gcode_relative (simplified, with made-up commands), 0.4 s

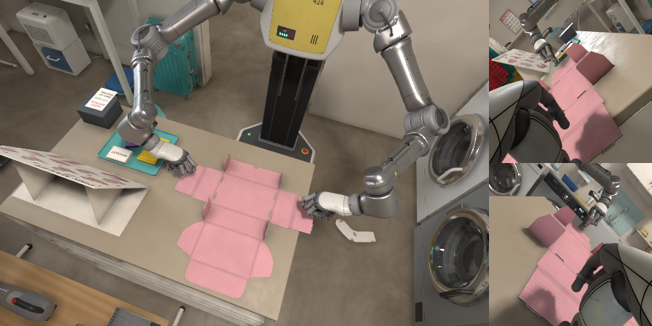R 645 -245 33, 13 25 -96, -5 97 24, 26, tips 15 21 122, 17 80 123, 7 47 80, -11 43 71. L 637 231 33, 14 -24 -96, 1 97 -24, 27, tips 15 -21 122, 17 -80 123, 7 -47 81, -11 -43 71. Base. Camera 1080 91 896, -53 -14 -84, -32 94 5

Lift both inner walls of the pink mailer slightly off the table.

T1 G91 G1 X0.9 Y-0.3 Z-0.8 A0.0 B0.0 C0.0 S26.5
T2 G91 G1 X0.8 Y0.2 Z-0.7 A0.0 B0.0 C0.0 S26.9
